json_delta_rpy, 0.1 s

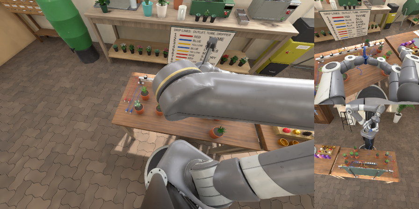R 338 218 562, 84 -1 -54, 3 -100 6, 5, tips 0 -18 161, 30 95 176, 0 10 159, -30 94 176. Base. Head 35 61. Camera -6 194 858, 40 28 -87, 57 -82 0

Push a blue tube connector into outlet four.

{"arm": {"grip": 0.00}}
